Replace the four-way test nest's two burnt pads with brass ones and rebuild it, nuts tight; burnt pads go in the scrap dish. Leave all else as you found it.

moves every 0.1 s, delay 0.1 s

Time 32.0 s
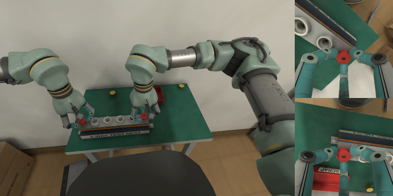C546 R499607327500600500404500527026t500479646i519511647m482511647e569548332 L438607321500600500472500404026t500520647i518489647m481489647e380534285

R501500499500477500500t500502499i497498498m504498498 L501499500500477500500t500497498i496502498m505503498
R501500500500454500500t500508496i489494494m511493494 L501500500500455500500t500490495i489507494m513507493
R500500500500436500500t500514493i482489490m518489489 L500499500500436500500t500485493i483509490m518511490
R500499499500426500500t500510496i487492494m514492493 L501499499500426500500t500488495i487507493m514508493
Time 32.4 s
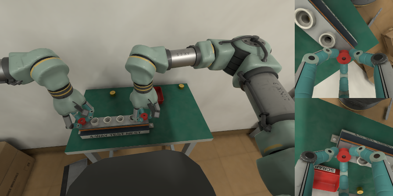C546 R499608327500600500400500501024t500480646i517510646m483510646e569546332 L438608322500600500497500400024t500520646i517491646m483490646e380535285

R500499499500423501500m514493493 L501498499501423500500
R501499500500421500500t500511495i486492493m515492492 L501498499500422500500
R501499500500421500500t500513494i485492492m517492491 L501499499500421500500
R500499500500421500500t500514493i483491490m518491490 L501499500500421500500
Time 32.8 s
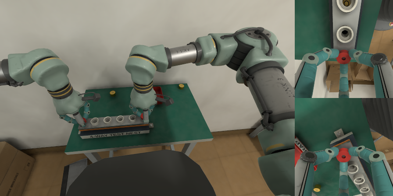C546 R499608327500600500437500422023t500480646i517509646m483510646e568540331 L438608321500600500577500436023t500520646i517491646m483490646e378540285

R500499499500421500500t500514493i482490490m519490489 L501499500500421500500t500488495i485507493m514509493
R500498499500421501500m519489489 L501498500500421500500t500489495i486507493m513509493
R500498499500421501500 L500498500500421500500t500488495m514509492
R500498499500421500500 L500498499500421500500t500487494i484509491m516510491
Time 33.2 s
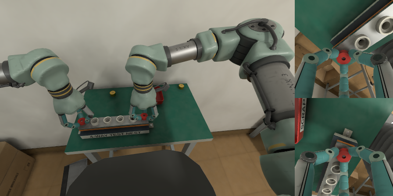C546 R499608327500600500505500400022t500481645i517509646m483510646e568536331 L438607322500600500600500503023t500519646i517490646m483490646e378543286

R500498499500421500500 L500499499500421500500t500486494i483509491m517511491
R500498499500421500500 L500499499500421501500t500484493i481510489m519511489
R500498499500421500500 L500498499500421501500
R500499499500421500500 L501499499500421500500
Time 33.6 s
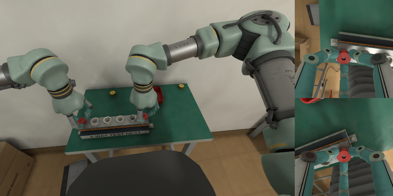C546 R499608327500600500583500444022t500481645i517509646m483510646e567531329 L438607322500600500557500582023t500519646i517490646m483491646e377548286

R501499499500421500500 L500498499500421500500
R501499499500421500500 L500498499500421500500
R501498499500421500500 L500499499500421500500
R501498499500421501500 L501499499500421500500
